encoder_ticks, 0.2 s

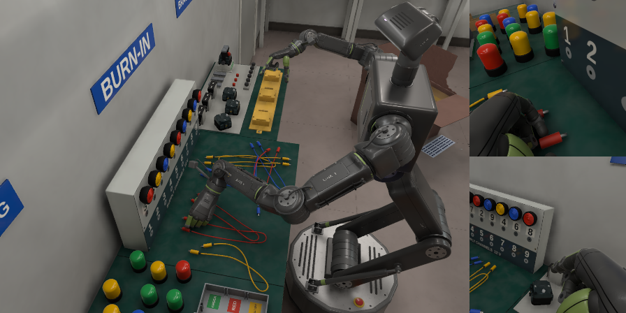R joints -5 70 16 110 106 -52 -2, 446 -326 235, 13 55 -83, 92 25 31, 72, tips 15 -12 123, 16 105 124, 6 44 75, -10 40 66, -21 39 60. L joints 56 30 -72 68 18 -86 139, 623 317 -3, 43 1 -90, -2 -100 -2, 11, tips 17 -28 106, 18 -64 108, 6 -44 75, -10 -40 67, -22 -39 60. Torso joints 403. Base. Camera 281 1063 1030, 17 -72 -67, -97 -24 1
1996,2850,2230,3300,3251,1453,2029,72,15,-12,123,16,105,124,6,44,75,-10,40,66,-21,39,60,2688,2395,1229,2822,2257,1073,3629,11,17,-28,106,18,-64,108,6,-44,75,-10,-40,67,-22,-39,60,403,0,0,2048

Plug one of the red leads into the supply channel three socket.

1998,2851,2227,3300,3251,1454,2030,72,15,-12,123,16,106,124,6,44,75,-10,40,66,-21,39,60,2687,2396,1228,2818,2256,1076,3628,12,16,-28,108,18,-64,108,6,-44,75,-10,-40,67,-22,-39,60,403,0,0,2048
